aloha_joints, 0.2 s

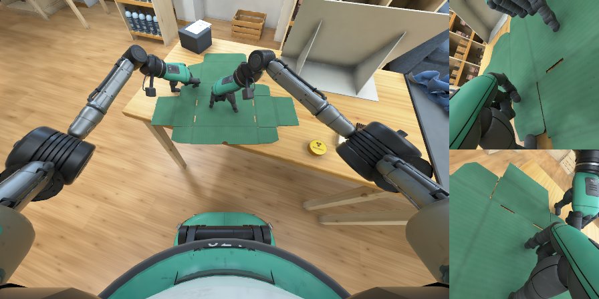R joints 64 21 -54 78 72 -66 -39, 572 8 15, 2 2 -100, 21 98 2, 61, tips 14 -7 124, 14 94 127, 6 45 63, -10 42 56, -22 41 51. L joints 62 26 -38 60 78 -60 -77, 685 159 2, 33 -3 -94, -21 97 -10, 34, tips 16 -13 108, 16 -79 108, 6 -44 75, -10 -40 66, -21 -39 59. Torso joints 159. Base. Head 0 50. Camera 168 0 459, 45 0 -89, 0 -100 0
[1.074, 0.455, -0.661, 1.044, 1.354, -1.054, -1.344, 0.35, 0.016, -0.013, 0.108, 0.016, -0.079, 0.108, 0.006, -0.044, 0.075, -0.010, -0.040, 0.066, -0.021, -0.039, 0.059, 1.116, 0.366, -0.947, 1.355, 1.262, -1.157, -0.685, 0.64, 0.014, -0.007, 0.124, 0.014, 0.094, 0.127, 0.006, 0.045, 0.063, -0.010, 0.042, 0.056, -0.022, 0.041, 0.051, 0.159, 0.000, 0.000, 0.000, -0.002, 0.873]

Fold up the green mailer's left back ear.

[1.088, 0.433, -0.668, 1.008, 1.353, -1.051, -1.352, 0.31, 0.016, -0.017, 0.108, 0.015, -0.079, 0.108, 0.006, -0.044, 0.075, -0.010, -0.040, 0.066, -0.021, -0.039, 0.059, 1.105, 0.354, -0.959, 1.311, 1.261, -1.149, -0.711, 0.48, 0.015, 0.004, 0.127, 0.015, 0.088, 0.128, 0.006, 0.045, 0.063, -0.010, 0.042, 0.056, -0.021, 0.041, 0.051, 0.158, 0.000, 0.000, 0.000, 0.001, 0.873]
